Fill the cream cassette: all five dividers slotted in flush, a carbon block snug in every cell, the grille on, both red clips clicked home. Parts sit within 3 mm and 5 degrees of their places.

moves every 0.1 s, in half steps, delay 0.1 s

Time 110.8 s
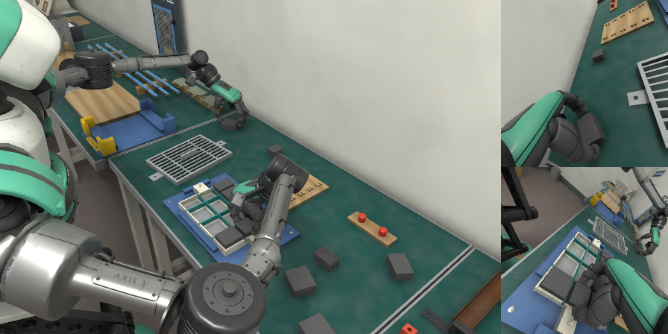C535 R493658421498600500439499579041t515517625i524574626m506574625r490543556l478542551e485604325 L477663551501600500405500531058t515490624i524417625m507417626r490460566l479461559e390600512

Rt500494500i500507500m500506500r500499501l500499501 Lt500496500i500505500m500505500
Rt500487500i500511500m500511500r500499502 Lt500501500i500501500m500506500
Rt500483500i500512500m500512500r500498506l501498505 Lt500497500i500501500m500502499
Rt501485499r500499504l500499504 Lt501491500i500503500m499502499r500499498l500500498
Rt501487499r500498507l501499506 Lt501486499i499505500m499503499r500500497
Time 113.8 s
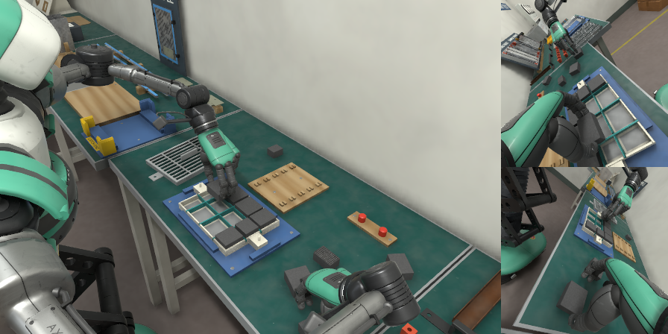C535 R524655357500600501456499590068t515505624i524588626m506588626r490540566l479539559e469597291 L475651446500600500439500579050t514487624i523422625m506422626r490458556l478459551e392597512

hold
hold
hold
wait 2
R499504502 L498502499498500499500
R499508502 L497504498
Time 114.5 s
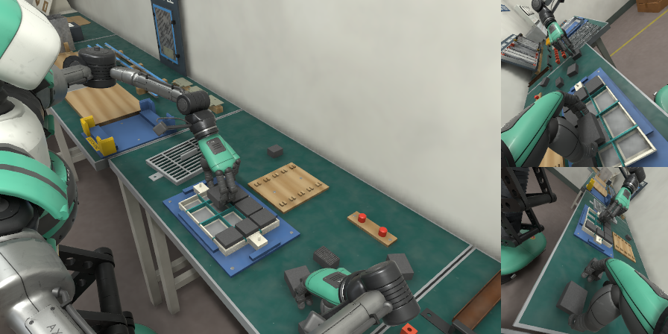C535 R524655357500600501456499590068t515505624i524588626m506588626r490540566l479539559e469597291 L475653444501600499440501580050t514487624i523422625m506422626r490458556l478459551e393598511

R498510499 L496506499498498499500
R498510499 L498508499
R498512499 L500512500
R500512500498500499500 L500512500
R500512500 L500512500
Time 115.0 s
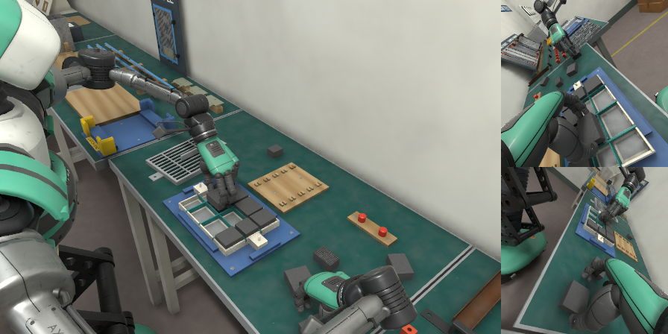C535 R524658357500600501456499590068t515505624i524588626m506588626r490540566l479539559e469597292 L475655444501600498439502579050t514487624i523422625m506422626r490458556l478459551e392599512

R500510500 L500510500
R500510500 L500510500
R500510500 L500510500
L500512500e502498501
Re501492498 L500510500
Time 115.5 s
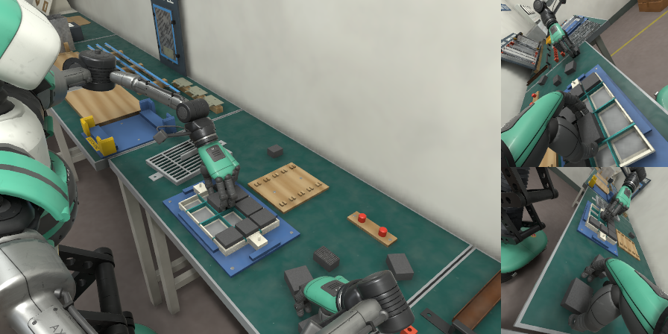C535 R524661357500600501456499590068t515505624i524588626m506588626r490540566l479539559e470598292 L475658444501600498439502579050t514487624i523422625m506422626r490458556l478459551e392600511

L500506500
hold
hold
Rt500503500i500499500m500497500 Lt501490499i500504499m500504499
Rt500506500i500497500m500495500 Lt500497500i500501500m500501500
Lt500501500i500499500m500499500
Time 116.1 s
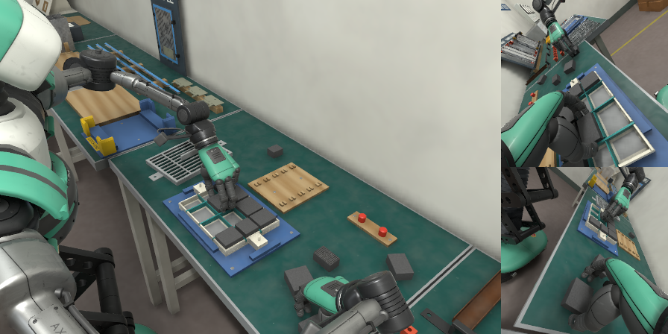C535 R524661357500600501456499590068t515505624i524588626m506588626r490540566l479539559e470597292 L475660444501600498439502579050t514487624i523422625m506422626r490458556l478459551e393600511

Rt500505500i500497500m500495500 Li500499500m500499500
Rt500505500i500497500m500495500 Lt500502500i500498500m500498500
Ri500497500m500495500 Lt500502500i500498500m500498500
Rt500504500i500496500m500495500 Lt500506500i500494500m500494500r500501501l500501501
Rt500499500i500496500m500499500 Lt500504500r501503503
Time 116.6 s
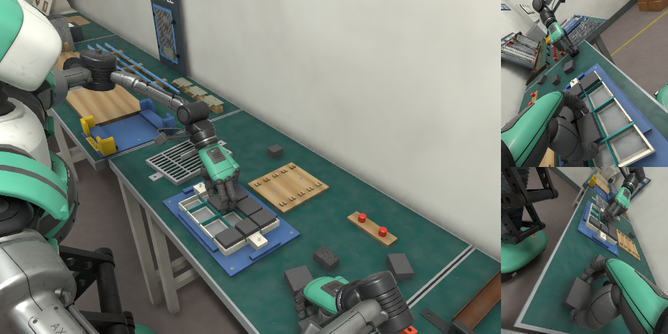C535 R524661357500600501456499590054t515513624i524583626m506580626r490540566l479539559e470597292 L475660444501600498439502579055t514489624i524419625m506419626r490458556l478459551e393600511

Ri500496499 Lt501502500r500502506l501502505
Ri500495499 Lr500501505l501501504
Ri500495500
Rt500502500i500500501m500499499 Lr500500502l500499503
Rt500508500i500499500m500496499r500500499l500500499 Lr500500502l500500503
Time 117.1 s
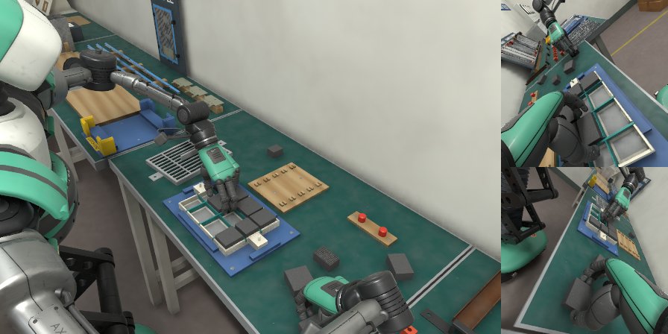C535 R524661357500600501456499590053t515511624i524578625m506579626r490540566l479539559e470597292 L475660444501600498439502579063t515492624i524414625m506414626r490460562l478460555e393600511

Rt501512499i499497499m500495499r500500497l500500497 Lr500500502
R500496500t501513499i499495499m500494499l501500497 L499496502r500500502
R500480500i499493499m500493499r500500497 L499480502r500500502l501500501
R498460503r500500497l501501498 L504462508r500500502
R485446521t500512499l501500498 L519458531500488500500
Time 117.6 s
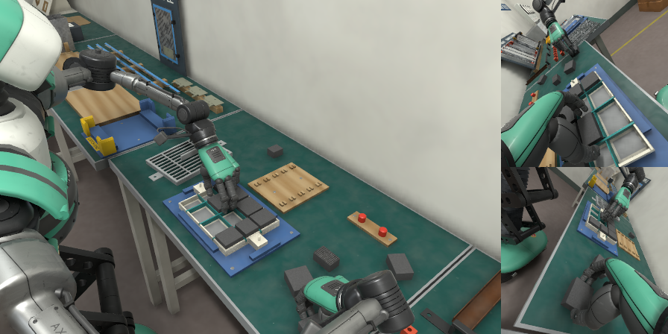C535 R524660357500600501456499590050t515513624i523578625m506578625r490540563l479539557e470597292 L475658444501600498439502579063t515492624i524414625m506414626r490460565l478460558e393599512

R467444545500498500500r500500497l500500498 L535466560500474500500l500501501
R444460573500496500500r500500497l500500498 L549480585500454500500
R430480595500494500500 L559492600500438500500
R421494608502492501500r500501498l500501498 L562498602500428500500e493488502
R417498610502492501500 L561498599500424500500e503488500
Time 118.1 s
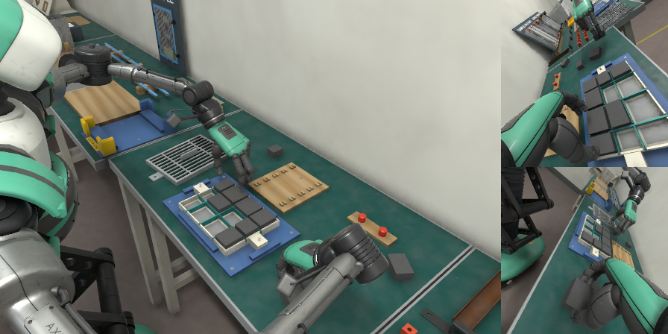C535 R514649370501600500454500589049t515513624i523578625m506578625r490540559l479540553e470595292 L484651460501600499419502558063t515492624i524414625m506414626r490460566l479461560e390597513

R418498609502492501500 L558498594500422500500e512492497
R418500609500492500500r499501499l500501499 L557500591500420500500e521498495
R418500609500490500500 L559500592501420498500
R418500609502490501500 L559500595503422500500
R420498610502490501500r500501499e536510576 L558500594503428500500
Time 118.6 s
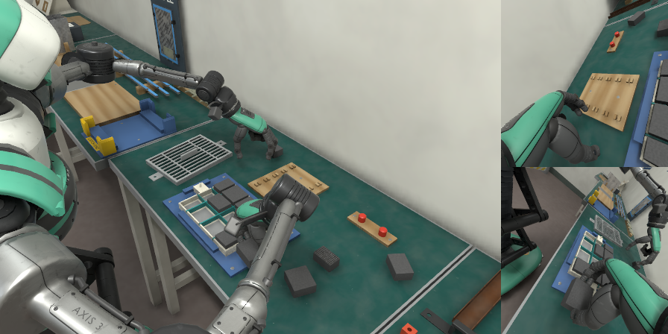C535 R494649398500600500447500585049t515513624i523578625m506578625r490541557l478541552e478598303 L499651484501600499400501495063t515492624i524414625m506414626r490460566l479461560e394595512

R419498607502492501500e535506585 L556502590501436498500
R423498602500492500500e531506587 L549506578501450498500
R429500594500494500500e524510586 L540514564502462501500
R439500580503494500500e516508576 L527524542502476501500
R450502565 L514528522503486500500
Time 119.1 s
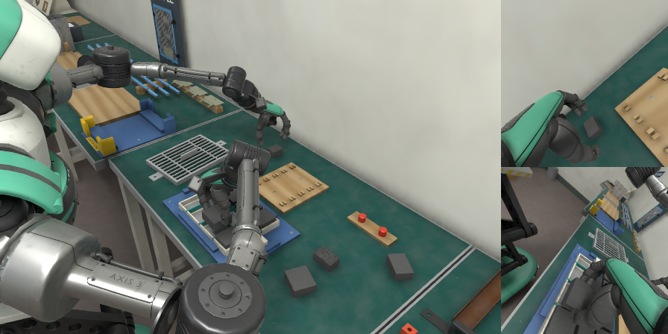C535 R474649425499600500441500581049t515513624i523578625m506578625r490542556l478542551e486601324 L511653505501600500415501447063t515492624i524414625m506414626r490460566l479461560e406596507

R464508546 L505522506
R476510530500500500500
R489508515
L498500499
R500500500
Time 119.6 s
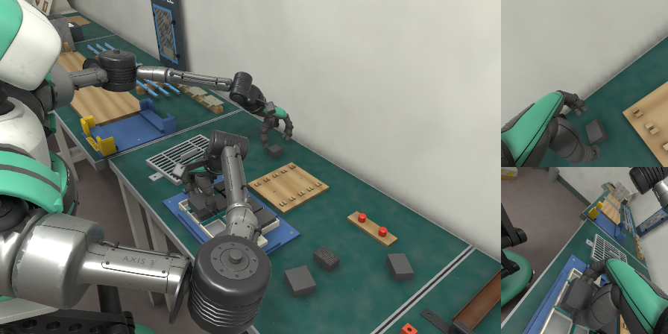C535 R466651436499600500440499580049t515513624i523578625m506578625r490542556l478542551e487603335 L513657508501600501418502442063t515492624i524414625m506414626r490460566l479461560e408598505

hold
hold
R498500499501498498500
R497502498502496497500
R497504498
R500508497
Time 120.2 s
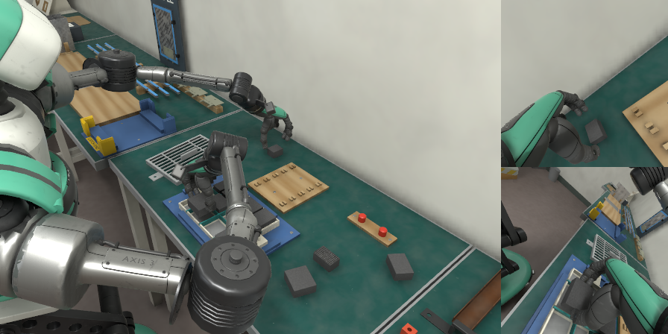C535 R466651436500600501439499579049t515513624i523578625m506578625r490542556l478542551e487603335 L513657508501600501418502442063t515492624i524414625m506414626r490460566l479461560e408598505

R498510499
R500510500
R500508500
R500508500
R498510499
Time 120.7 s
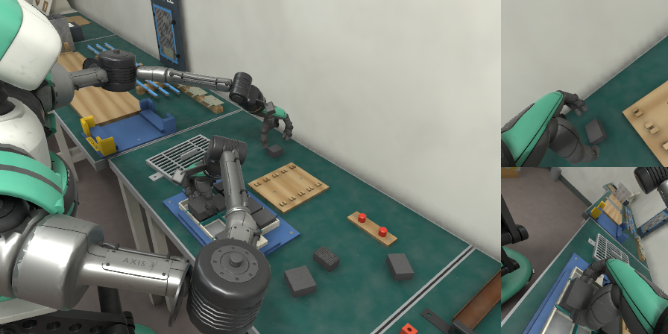C535 R466654436501600502439499579049t515513624i523578625m506578625r490542556l478542551e487604335 L513657508501600501418502442063t515492624i524414625m506414626r490460566l479461560e408598505

R500510500
R500510500
R500510500
R498508499
R498508499
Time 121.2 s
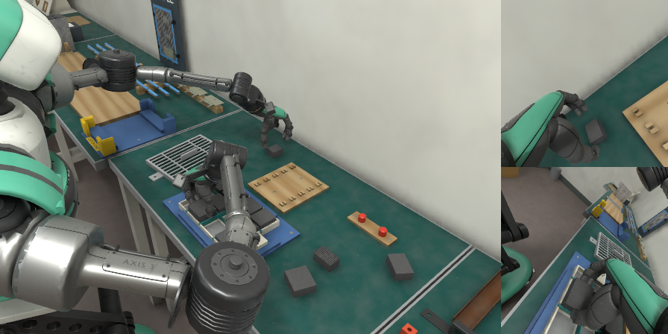C535 R466657436501600502439499579049t515513624i523578625m506578625r490542556l478542551e487605335 L513657508501600501418502442063t515492624i524414625m506414626r490460566l479461560e408598505

R498506499
R500504500
hold
hold
Rt500509499i500496500m500495499r500501499 Lt500497500i500503500m500503500
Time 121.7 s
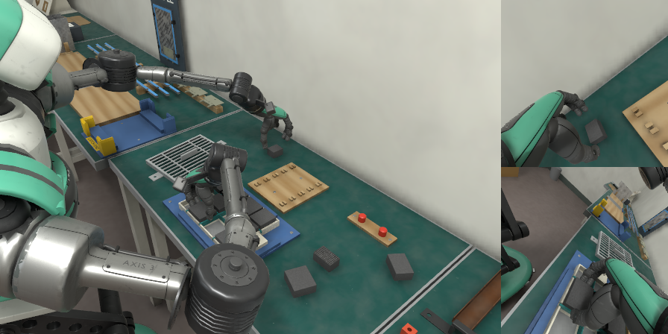C535 R466658436501600502439499579049t515513624i523578625m506578625r490542556l478542551e486606335 L513657508501600501418502442063t515492624i524414625m506414626r490460566l479461560e408598505

Rt500503500i500499500m500498500r500501500 Lt500495500i500505500m500505500
Rt500499500i500501500m500501500r500499500 Li500505500
Rt500499500i500501500r500499500 Li500502500m500502499
Rt500498500i500502500m500502500 Lt500493500i500503500m500504499r500499498l500499498
R500496500t500498500i500503500m500503500 Lt500499500i500501500m500501500r500499500l501500500
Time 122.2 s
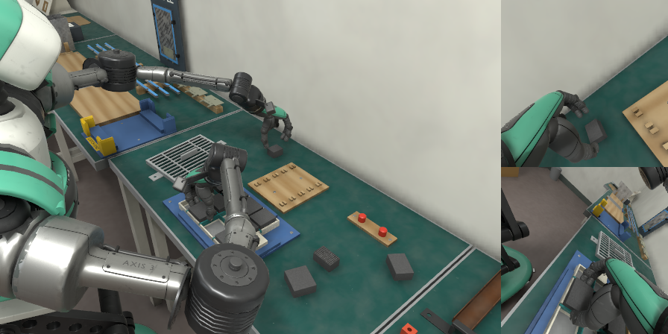C535 R466658436501600502439499579053t515511624i523579625m506579625r490542556l478542551e486606335 L513657508501600501418502442054t515488624i524419625m506419625r490460566l479461560e408598505

R501480498t500495500i500506500m500507500r500500502l500499501 Lt500496500i500503500m500503500r500500499l500500499
R508464496t500497500r500499504l500499504 Lt500502500i500499500m500499500r500500501l500500501
R533464482i500504500l500499503e503478482 Li500499500m500499500
R562476469r500499506l501498504 Lr500500501
R589490456l501498503
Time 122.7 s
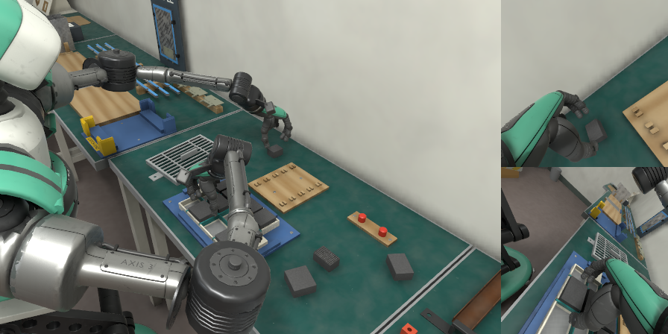C535 R470652434501600502439499579063t515507624i524585625m506586625r490541560l478540555e487603333 L513657508501600501418502442051t515486625i524420625m506420625r490459566l478461559e408598505

R602496448r500500504l501499503
R607498445r500500502
R610498444r500500502l500500502
R609500446e499490484
R610500444
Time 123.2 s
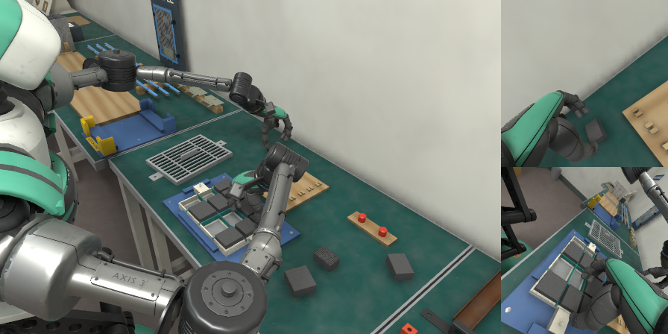C535 R496651420500600502439499579063t515507624i524586625m506586625r490540565l479539558e486602325 L513657508501600501418502442052t515486625i524420625m506420625r490460566l478461560e408598505

R610498444
R607498445
R601500450
R592500456
R580502462
